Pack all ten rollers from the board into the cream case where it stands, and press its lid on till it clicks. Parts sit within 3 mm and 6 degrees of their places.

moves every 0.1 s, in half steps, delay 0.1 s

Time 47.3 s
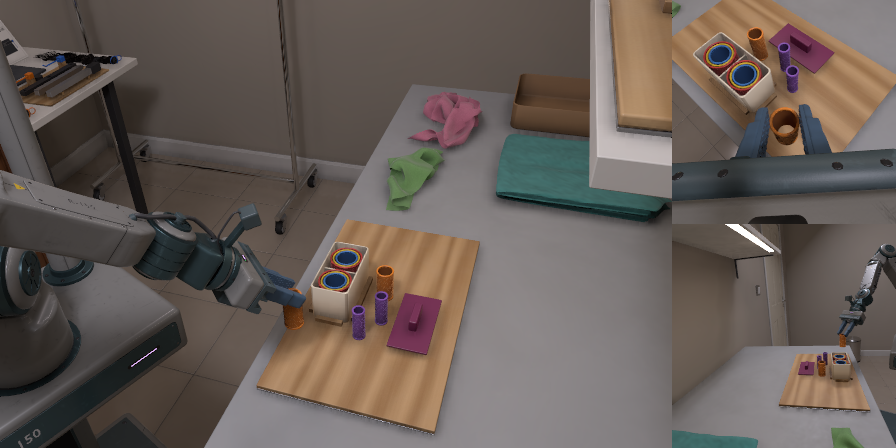C536 R476658425564569534546501411030e385563362

R542482562500536500500e569474576
R544494566500536500500e582482583
R543502568500534498500e587494578
R539506560500528498500e582506563
R532506551500522500500
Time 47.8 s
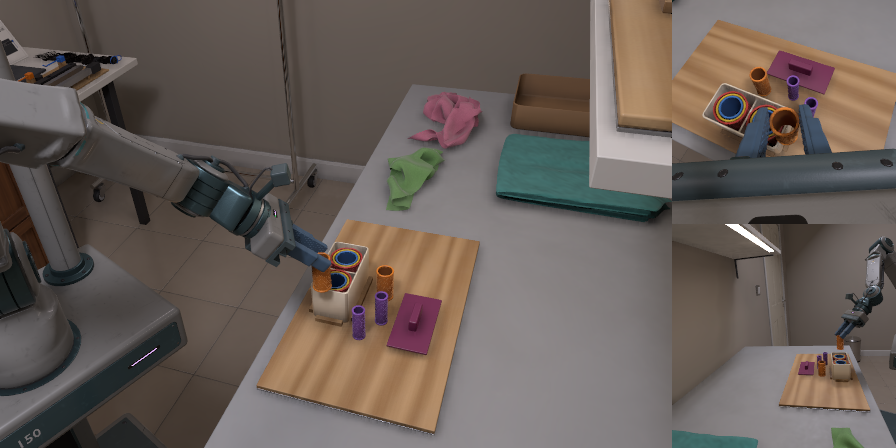C536 R489654442572568510513502401030e403558380

R520504535500516500500
R511504522500510500500
hold
R502500502500502500500
hold
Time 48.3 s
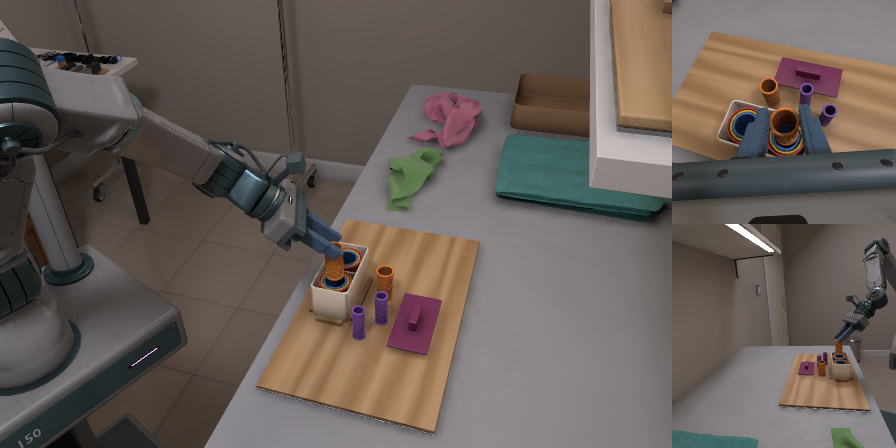C536 R493656449573569503502501400030e415560389

hold
R498506500
R498514500
R500518502
R500520502498500498500
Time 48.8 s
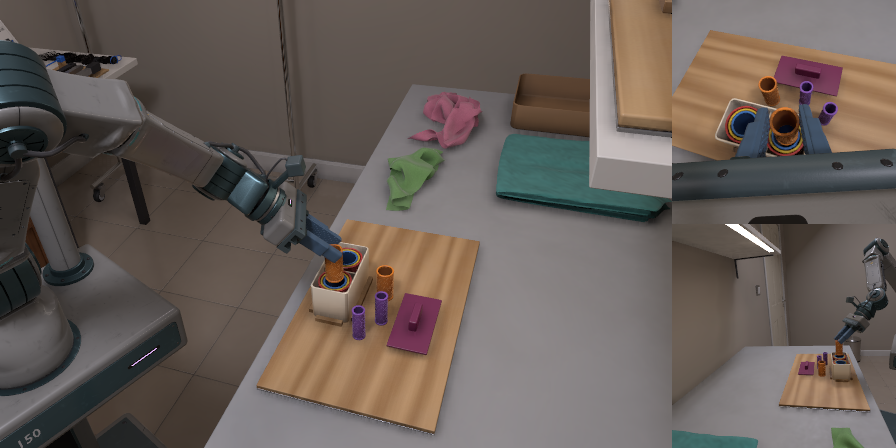C536 R492657449573569502502501400030e416561389

R500526500
R500534500
R500544500
R498546500
R498540500
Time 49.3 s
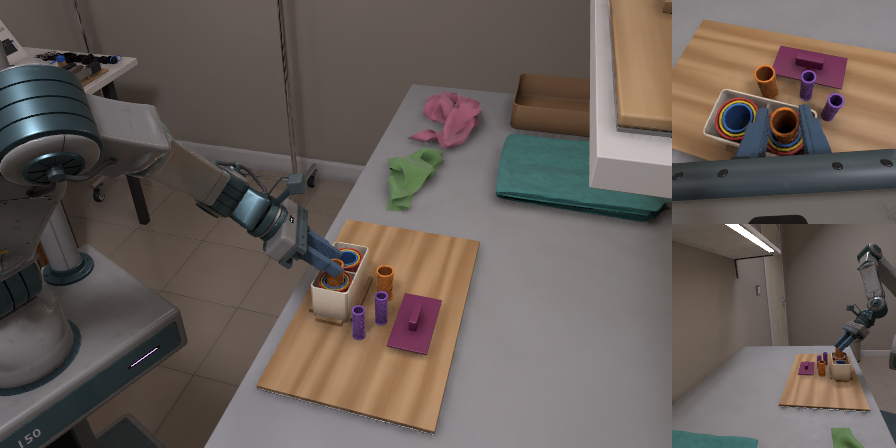C536 R493665449573568502502500400030e424566388

R500528500e527528492
R500516502
hold
hold
hold
R500498498500500500510
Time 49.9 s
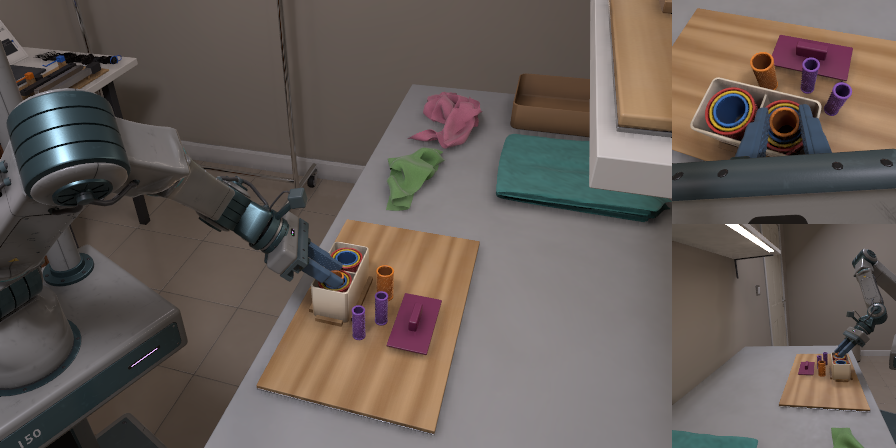C536 R492671449573568502502500400030e430572386

R500498500500500500506
R500498500
R500488500
R502476500500500500508
R516466504500502500500
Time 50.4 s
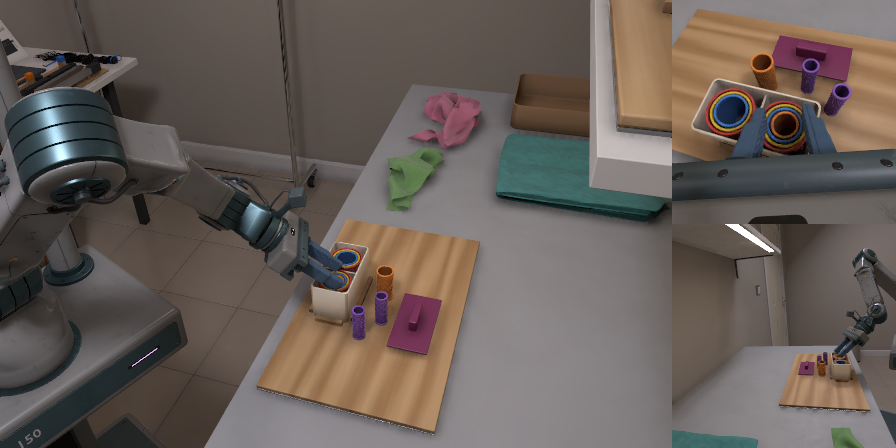C536 R493670449573568502502500400036e429571387

R537468511500504498500
R562484518501506496500
R578502520501508494500
R574510520501508494500
R560510518501506494500e546538516
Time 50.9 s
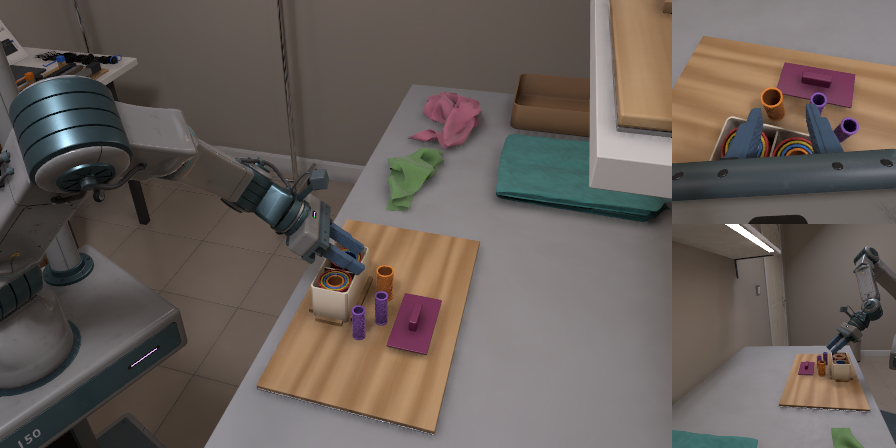C536 R502665452575567499499501400044e431571391

R541506513501506496500e533530510
R527504508
hold
R502498500500500498500
hold
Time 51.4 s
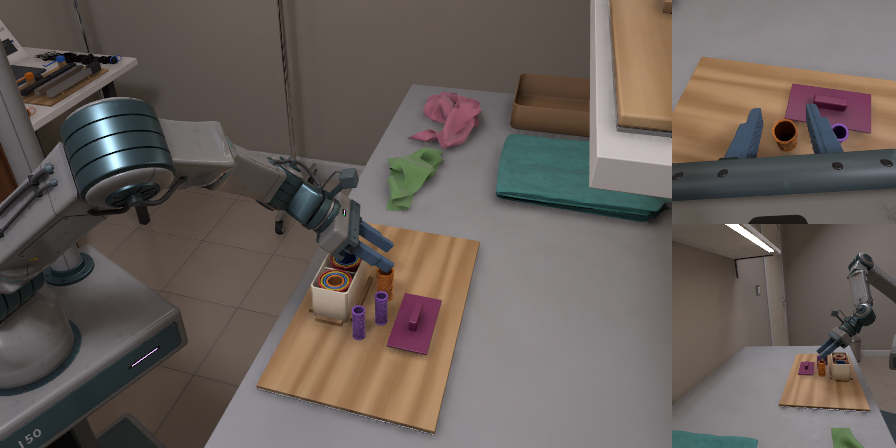C536 R514667456576564496494501400044e439578394

hold
R500510500
R500520500
R500530500
R500530500
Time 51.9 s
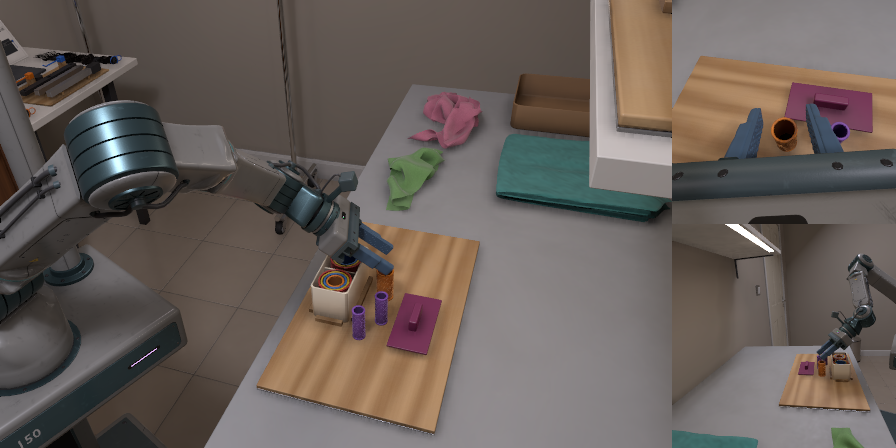C536 R514669456577564496494501400044e440579394

R500526500
R500518500
R500508500
hold
R500500500
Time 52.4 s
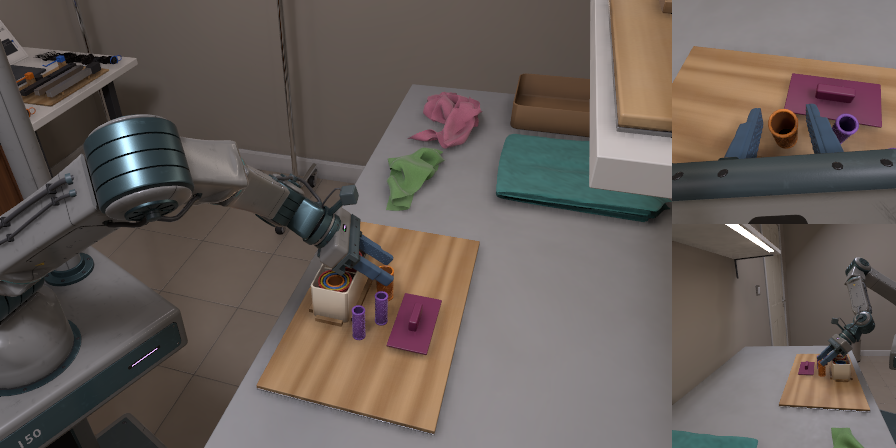C536 R514674456577564496494501400044e443583394

R500500500500500500481
hold
hold
hold
R500492500
R498478500500500500494
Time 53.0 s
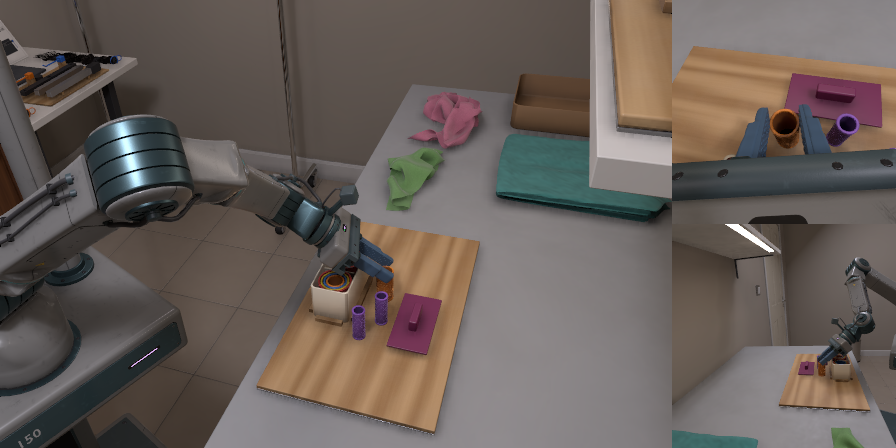C536 R515674456577564496494501400030e443583394

R496452499500498500500e474470495
R494424501500496500500e456452494
R481414510500494500500e444440499
R459420523500488500500e437438504
R441448533500486500500e447450505
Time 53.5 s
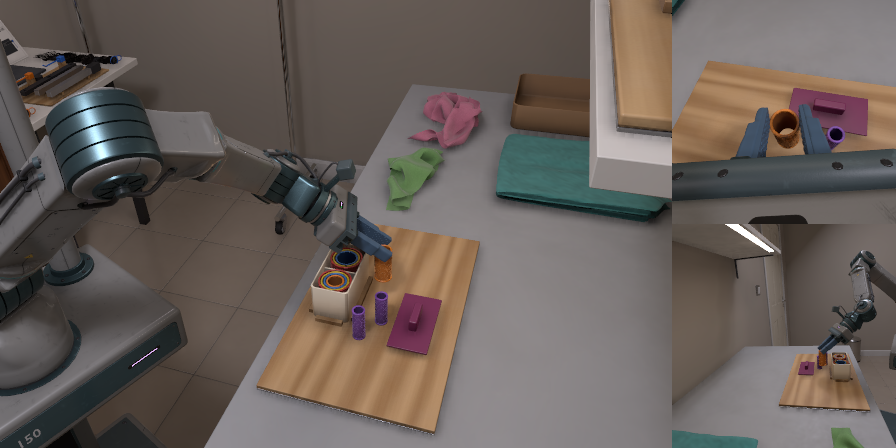C536 R513661456577564498496501400030e434573393

R435482534500486500500e467470506
R444504529500488500500e483486504
R461508521500492500500
R478504511500496500500
R491502505500498500500
